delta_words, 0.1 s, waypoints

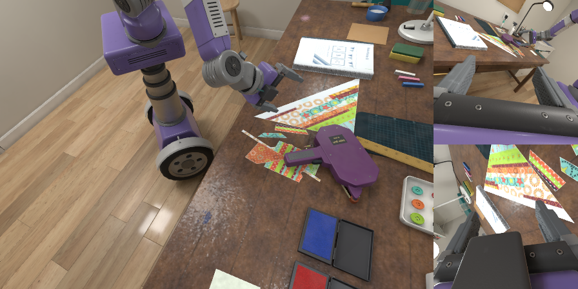R 146 432 489, 73 62 29, -57 79 -23, 94. L 25 346 1204, 39 7 -92, -86 -34 -39, 94. Camera 564, -8 80 60, 100 10 0

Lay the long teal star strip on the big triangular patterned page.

done
